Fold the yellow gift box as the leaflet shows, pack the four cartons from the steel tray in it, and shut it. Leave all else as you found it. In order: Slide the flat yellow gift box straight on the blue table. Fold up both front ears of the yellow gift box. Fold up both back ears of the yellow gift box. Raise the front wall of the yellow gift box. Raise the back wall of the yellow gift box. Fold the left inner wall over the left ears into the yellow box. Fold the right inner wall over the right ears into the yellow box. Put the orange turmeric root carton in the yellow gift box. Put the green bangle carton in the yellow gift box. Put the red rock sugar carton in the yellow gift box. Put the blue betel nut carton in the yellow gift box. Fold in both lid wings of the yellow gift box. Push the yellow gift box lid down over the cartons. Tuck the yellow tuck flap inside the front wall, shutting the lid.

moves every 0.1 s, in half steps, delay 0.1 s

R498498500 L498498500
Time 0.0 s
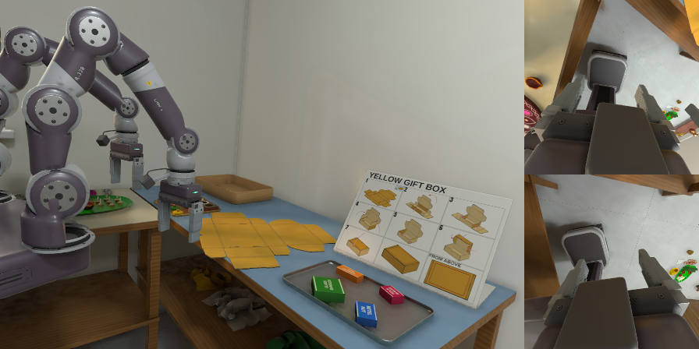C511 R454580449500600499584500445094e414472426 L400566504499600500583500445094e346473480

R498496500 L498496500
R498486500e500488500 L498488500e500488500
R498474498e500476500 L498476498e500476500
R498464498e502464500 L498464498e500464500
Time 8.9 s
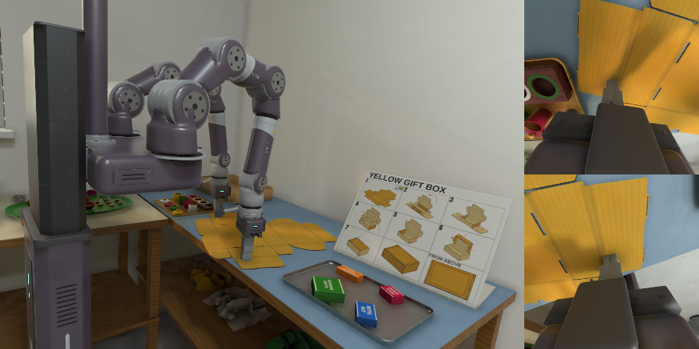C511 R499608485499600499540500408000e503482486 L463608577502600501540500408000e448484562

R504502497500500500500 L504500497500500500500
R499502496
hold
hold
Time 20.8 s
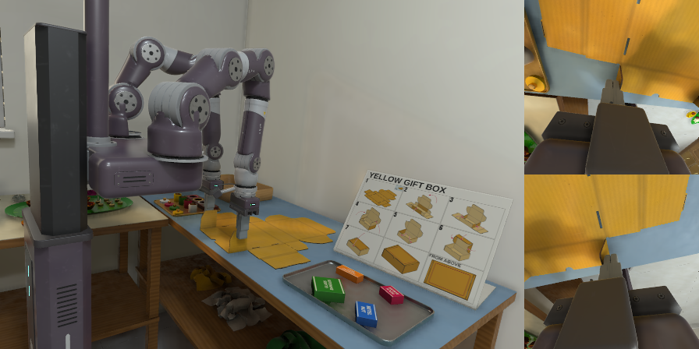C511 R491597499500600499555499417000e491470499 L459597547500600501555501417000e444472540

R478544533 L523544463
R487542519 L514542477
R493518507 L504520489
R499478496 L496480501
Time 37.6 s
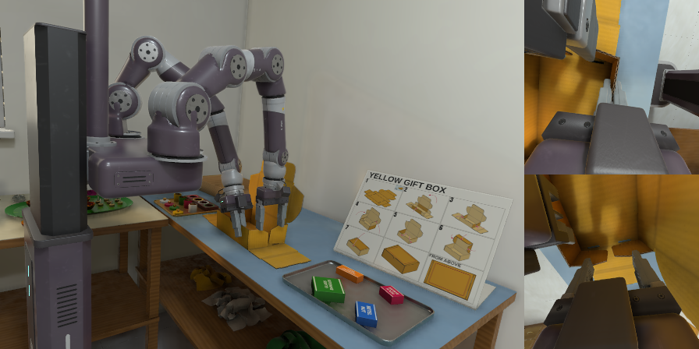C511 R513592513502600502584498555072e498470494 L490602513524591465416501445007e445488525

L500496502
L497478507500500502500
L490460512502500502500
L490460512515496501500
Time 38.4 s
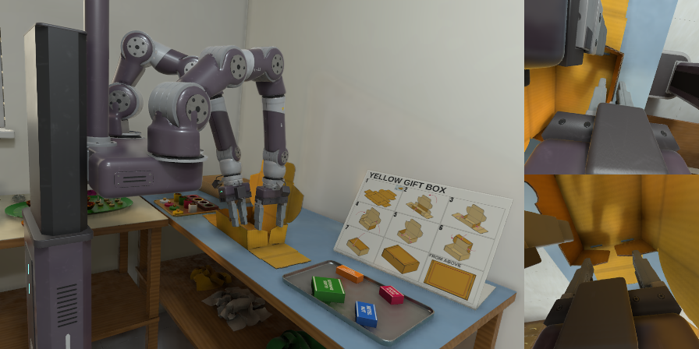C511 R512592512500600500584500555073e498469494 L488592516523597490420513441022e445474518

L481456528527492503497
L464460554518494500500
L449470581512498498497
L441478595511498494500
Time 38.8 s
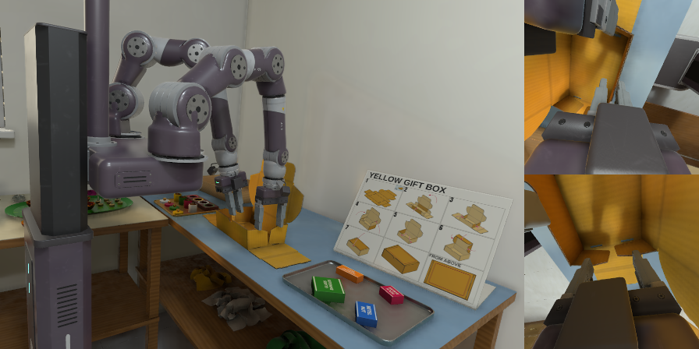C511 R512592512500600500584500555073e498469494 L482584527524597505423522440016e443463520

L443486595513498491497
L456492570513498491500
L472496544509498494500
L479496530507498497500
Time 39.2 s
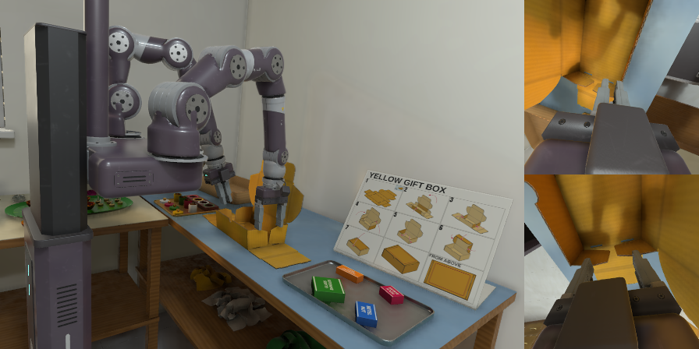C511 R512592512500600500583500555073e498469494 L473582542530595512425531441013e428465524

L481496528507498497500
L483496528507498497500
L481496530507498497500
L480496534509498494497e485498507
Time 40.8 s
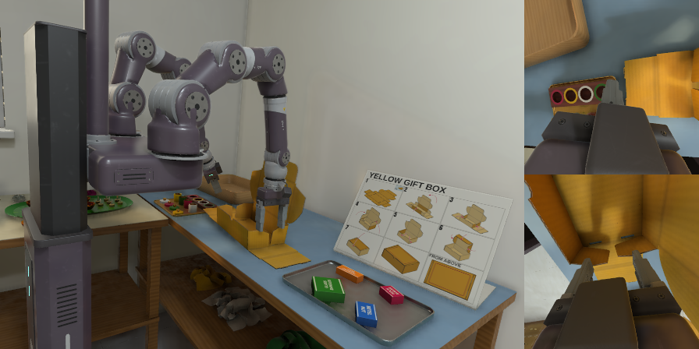C511 R514592510500600500584500555073e499469492 L461591597532585541543526413000e426478551

L501558494489472486500
L501534494
L501516496500498498500
hold
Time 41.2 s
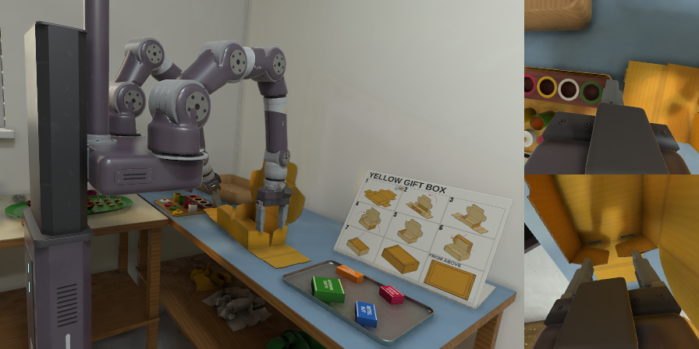C511 R514592510500600500584500555073e499469492 L461600596533585541555518418000e427486553

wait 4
L500498498
hold
hold
R495522487 L500498500
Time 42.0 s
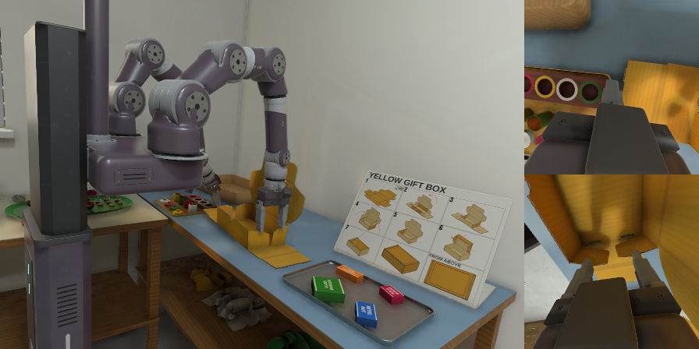C511 R514592510500600500584500555073e499470492 L461600596533585541555518418000e427486553

R499522482
hold
L500498498
hold
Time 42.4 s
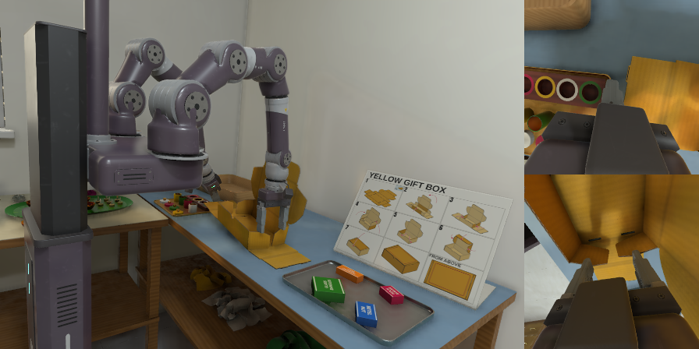C511 R514593508500600500584500555073e500470491 L461600596533585541555518418000e427486553

R493520493
L502500498498500498500
R495520495 L509506486490500490500
R495520497 L519510474480502481500
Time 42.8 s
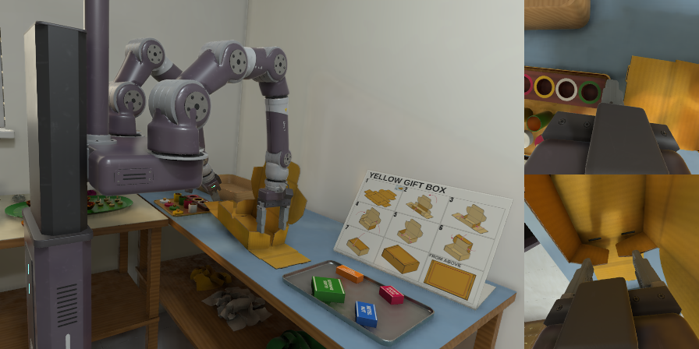C511 R514593508500600500584500555073e500470491 L462600595535585538555514418000e427486554

R491520504 L526500458471502477500
R484520513 L532490445467502478500
R482522514 L534486443468500480500
R482524512 L533488449470500479513
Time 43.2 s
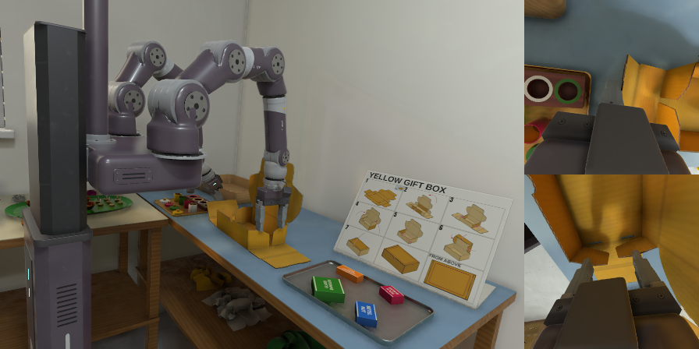C511 R513592511500600499584500555073e499470492 L467599587547585523555491417000e428484558

R478524514 L522490465470500473500
R478526514 L511488482473498468533
R483526507 L508486486475496468500
L511484484478496470532
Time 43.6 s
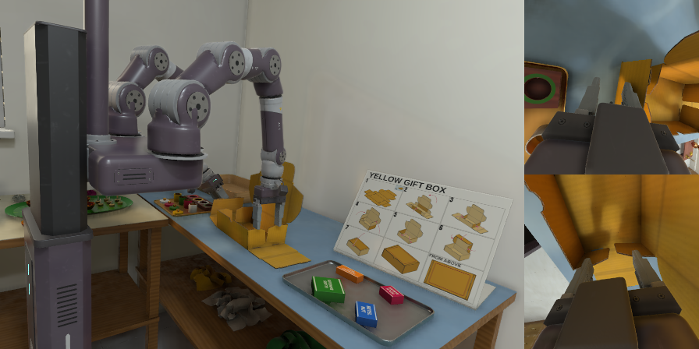C511 R511592515500600499583500555073e496470495 L471596581565576506552462423042e426485565

L518484476487494474500
L521486471494494481500
L514492479
L506496491502500498500
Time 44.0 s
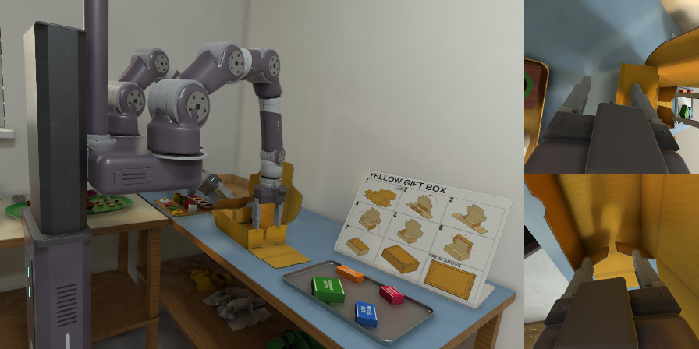C511 R510592515500600500584500555073e496470495 L475594577575566504548450428074e426487566

hold
hold
R494522489 L517502480493500497503
R492522491 L533502461486500491500
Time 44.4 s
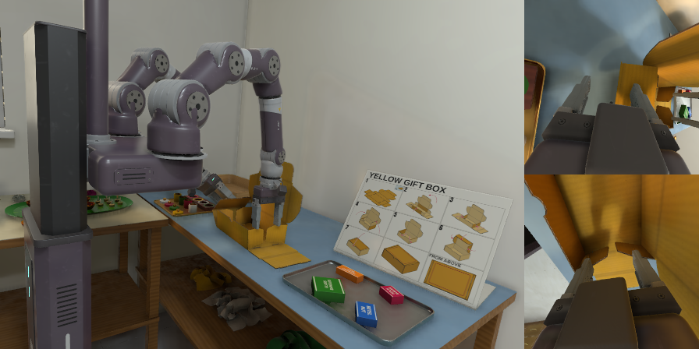C511 R510592515500600500584500555073e496470495 L476594575576566503547448429077e427488565

R492522491500502500500 L541496449481502485500
L540488445479502486491
R494522489 L535482448486500491500
L528478458498500498492
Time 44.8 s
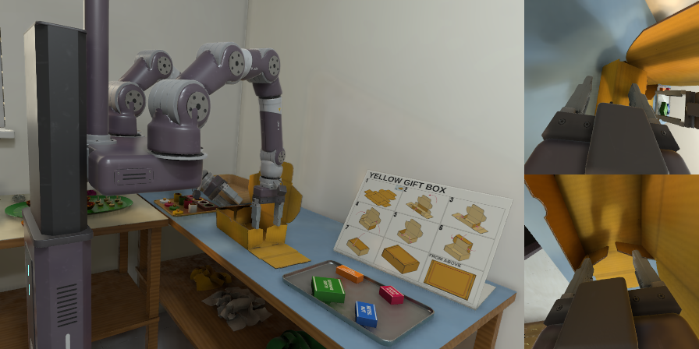C511 R510592516500600500584500554073e495470495 L484592565581558494542435436068e432490563

L526486464514500509500
L521500470526500517493
L511512482532500520500
L502522491533500522496
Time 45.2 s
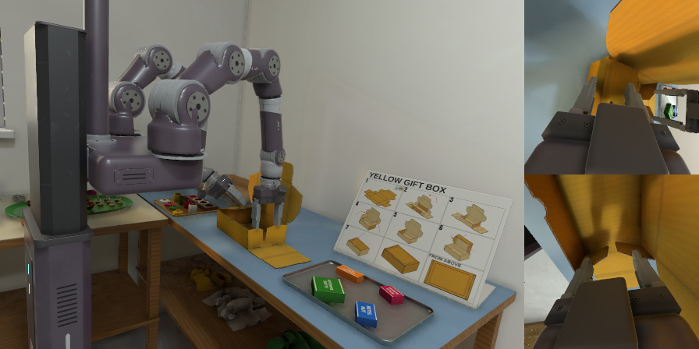C511 R510592516500600500584500554073e495470495 L488591559575566504548450428053e439485553

L498530498533500524500
L498536500535500524493
L496536503535500524500
L497536505533500524489
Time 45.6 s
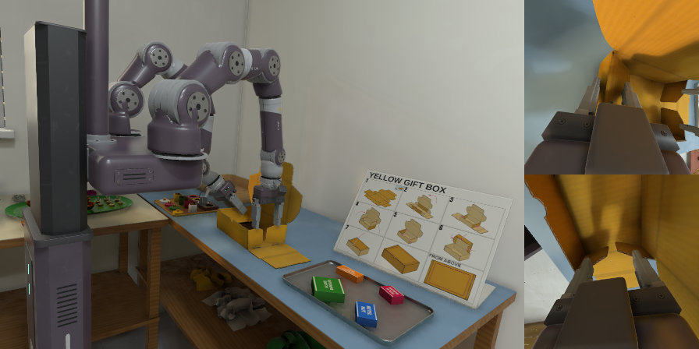C511 R510592516500600500584500554073e496470495 L487598560563574521553478418042e444487544

L497530507530498521500
R494522489500500500493 L497526505526498517493
R494520489 L493512507516500511500
R496514491 L491508508507500507490
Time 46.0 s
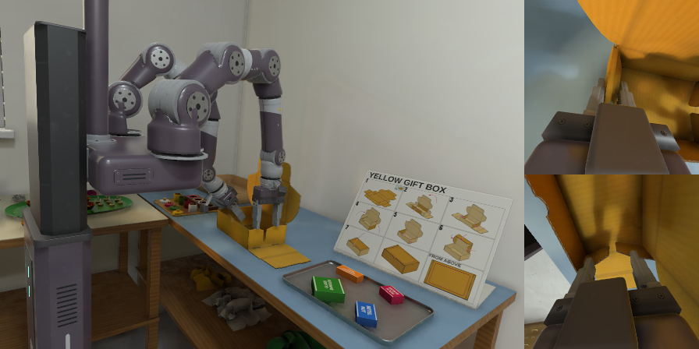C511 R510593515499600501584500554065e496471495 L487602561555576534554498416027e448489538

L490508510503498504490
L490508510503498507490
L492510510505496507490
L491510508506496509490
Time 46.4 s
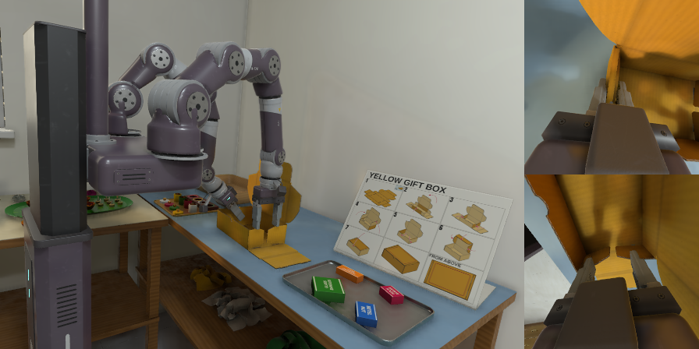C511 R510593515499600501584500554065e496470495 L486602561557575533554496416021e447490539

L493510507506496509490
R497514494 L493510507506496509491
L493510505506496509491
hold
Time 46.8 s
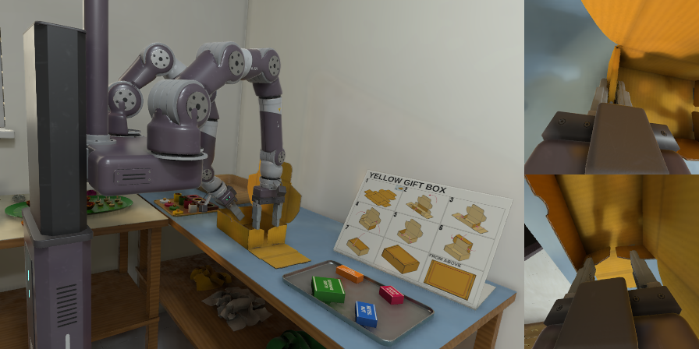C511 R510593515500600500584500554065e496470495 L486602561557575532553495416017e447490540

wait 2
L494506501508496509513
L496502499508496509507
L500496500
L500494502503498504472
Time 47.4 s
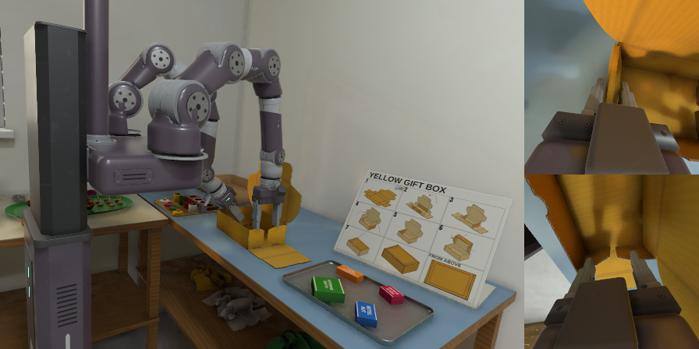C511 R510593515500600500584500554065e495470495 L486602561555576534554498416025e448489538

L496496503
L496502503
L496502503505498505500
hold
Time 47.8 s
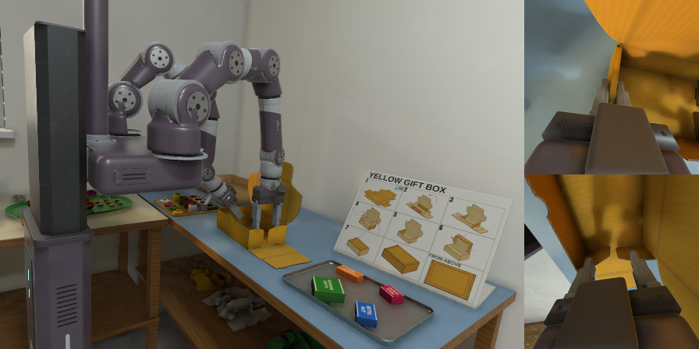C511 R510593515500600500584500554065e495470495 L486601561556576533554497416015e447489539

hold
L498518502505498503508
L498532502
L498536502505498505500
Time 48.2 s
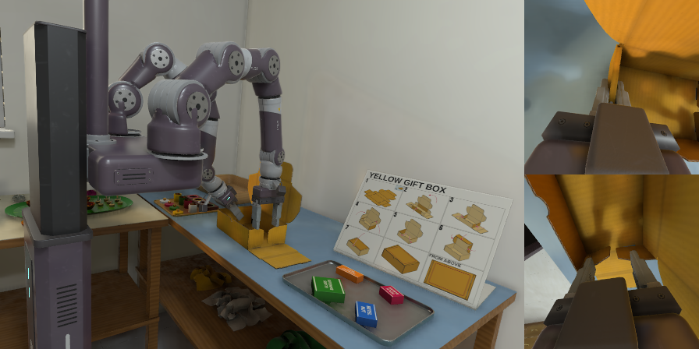C511 R510593515500600500584500554066e496470495 L486602561555576534555498416016e448490538

L498538500501500504508
R497514496498500500500 L496536501
L496530501501498504508
hold
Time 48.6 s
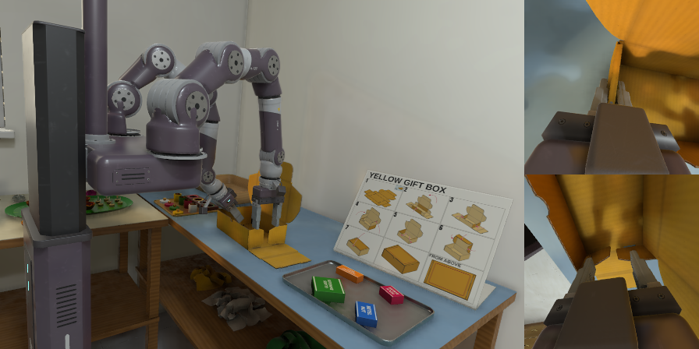C511 R510593515500600500584500554066e495470495 L486604561554577534555499416018e448491539

hold
L498526502502498500490
hold
L500526502
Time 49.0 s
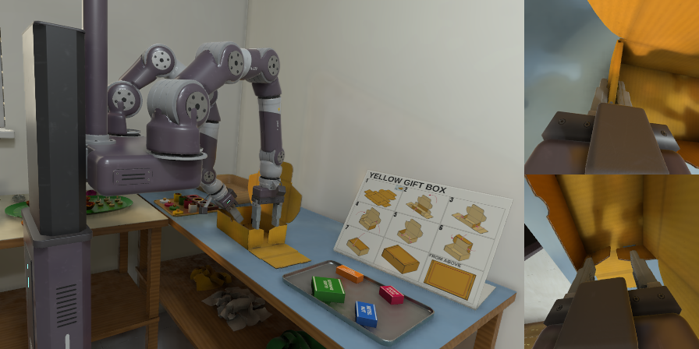C511 R510593515500600500584500554066e495471495 L486604561553578534555499416016e448491539

L500526502
L500526502504500499503
hold
hold
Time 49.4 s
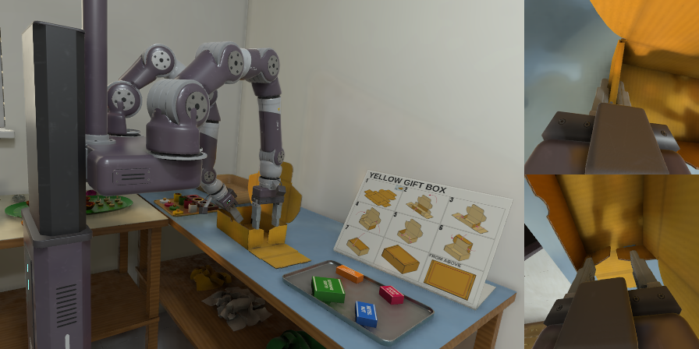C511 R510593515500600500584500554066e495470495 L485605561552578534555499417018e449491539

L502522502
hold
hold
L504528501
L504532501
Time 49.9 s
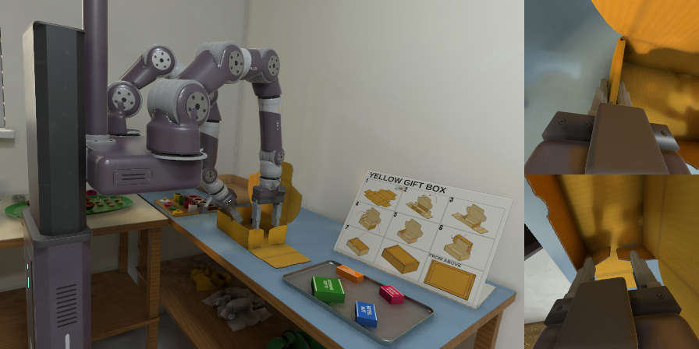C511 R510593515500600500584500554066e495471495 L485605561551580533555500417018e449491539

L502534502
hold
R499516496 L505532503508500490500
hold
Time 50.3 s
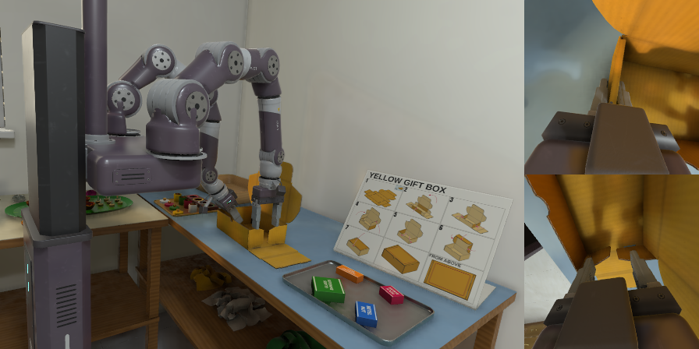C511 R510593515500600500584500554066e495471495 L485606561550580533555500416018e449491539

L505526503508500488503
L505502503
L505478503510500490479
L503474504513500491500
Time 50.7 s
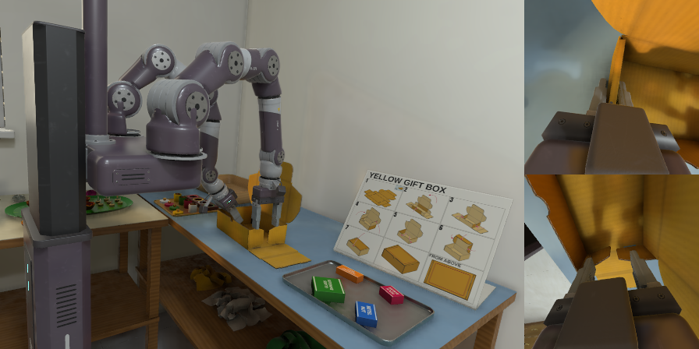C511 R510593515500600500584500554065e495470495 L485605561550580533555500416021e449489538

L501484504516500497500
L498494509519500502500
L496498511522500506500
L496502511519498504500
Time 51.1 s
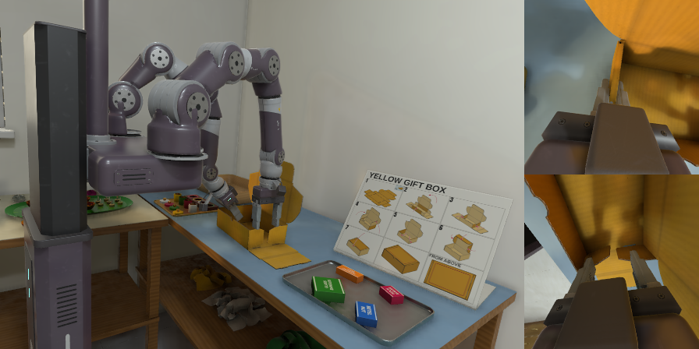C511 R510593514500600500584500554065e495470495 L485602562549578538554507416013e449488536

hold
hold
hold
L501512506505498495508
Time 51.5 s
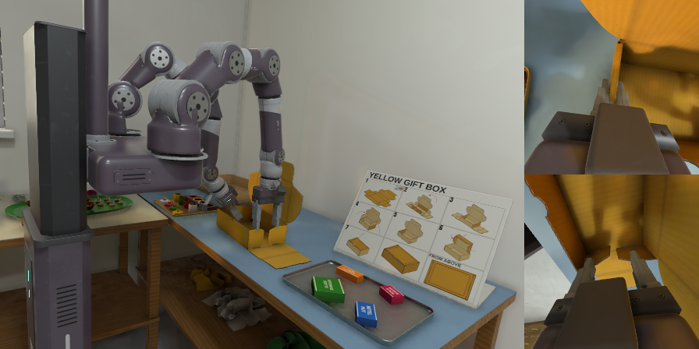C511 R510593515500600500584500554065e495470495 L485602562548578539554509416013e449488536

L503524504498496492500
L504526499496498491508
L504526497497498494500
L502526498497500496508
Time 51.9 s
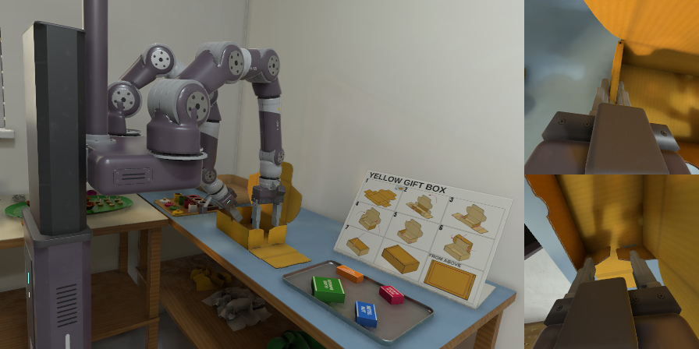C511 R510593515500600500584500554065e495470495 L485604562552577537555503416015e449491538

hold
hold
hold
hold
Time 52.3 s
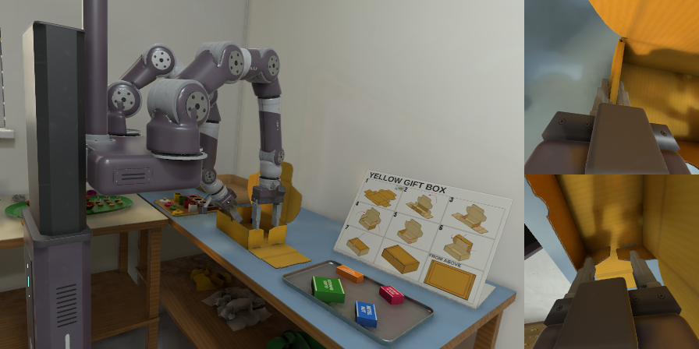C511 R510593515500600500584500554065e495470495 L485605562551578536555502416014e449491538

L504522499503500495510
L504526499501500494504e496534501
Re503512504 L504526499500500492500e494534499
hold
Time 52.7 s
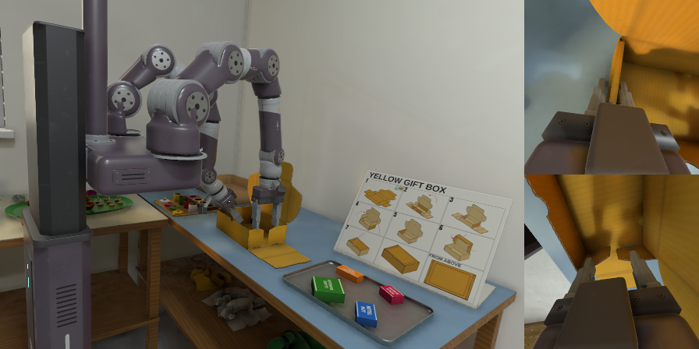C511 R510593515500600500584500554065e495471495 L485605561551579534555500416018e448491538

hold
hold
hold
hold
R504480487507500495492 L504508501
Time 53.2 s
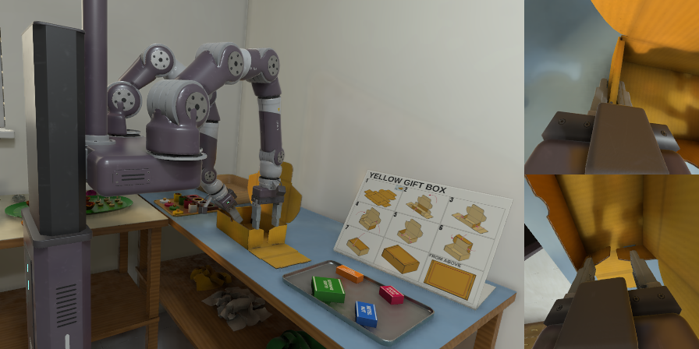C511 R510593515500600500584500554065e495471495 L485605561551579533555500416018e448491538

R510450476516500489479 L504494501507498493482
R523448463525500481500 L504492501
R530468447526498475487
R534482443527498470500
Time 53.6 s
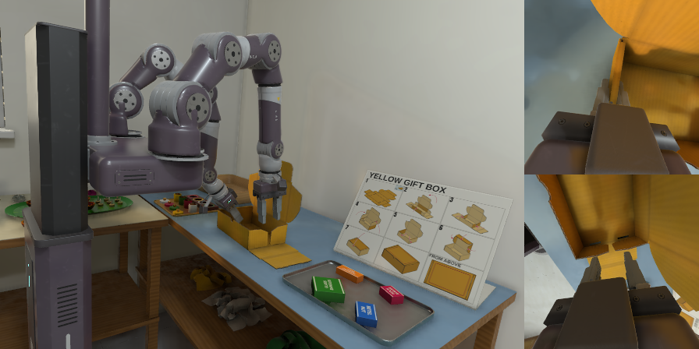C511 R514584508513598515582481553031e495461486 L485604561552578535555500416013e448491538

R536488442526500468488
R540492445522502467500
R543494447521510470489
R543494447522540488500 L500502502497500494500
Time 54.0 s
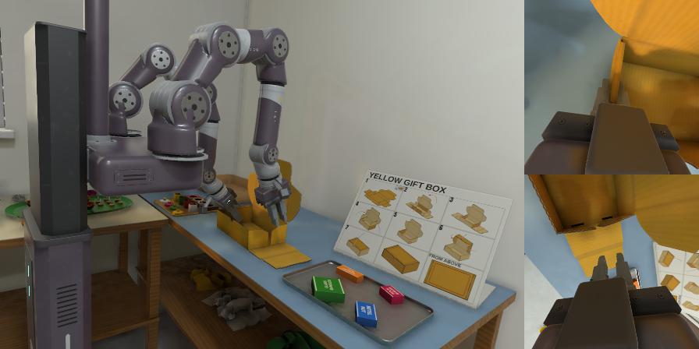C511 R522582496534589531576455546007e500462477 L485604561553577535555500416013e448491538

R545496450524568508493 L500500502495500493500
R548500452528580517500 L500500502492498491500
R548504454528584519500 L500500502492498491500
R548508454530584519500 L498500502492500491500
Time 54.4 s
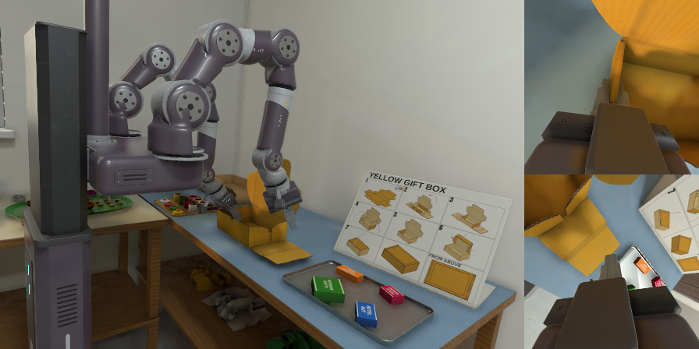C511 R531582486542587528591459491000e506463470 L485604562555577531555494417013e446491540

R545516459532582518500 L498500502492500491500
R533534469534580518500 L498500502492500491500
R517552482534578520500 L498500502492500491500
R505564495532566518500 L498502502492500491500
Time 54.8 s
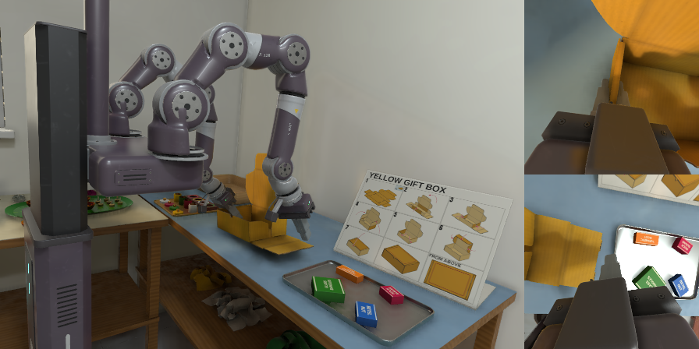C511 R539589480544587523572481433000e512470466 L485604562559576526555486418013e444491543

R496564503527550513500 L498502502492500491500
R493548503516528507500 L500500502
R494528503507510503500
R496512501
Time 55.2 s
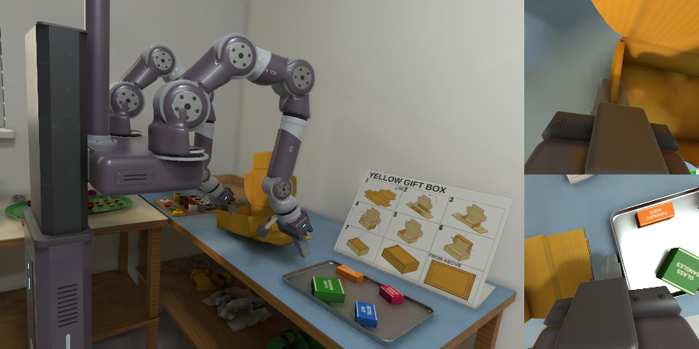C511 R539599480544587524554495416000e516480468 L485604562561576523555481418013e443491545

hold
hold
R500500500
R497500505502498502500
R485500519513498506500
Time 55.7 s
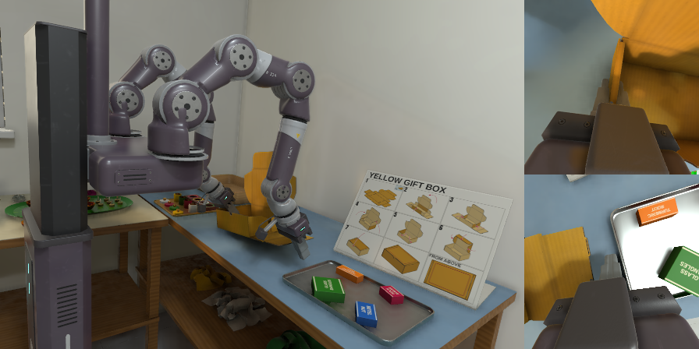C511 R538600480544587524555495416000e516481468 L485604562561576523554481418013e443491545

R474498536525498512500 L500500500502500498500
R470496543530500519500 L502502500509500502500
R468492543532500520500 L503506495518502509500
R466494545530500521500 L504510491520500510500
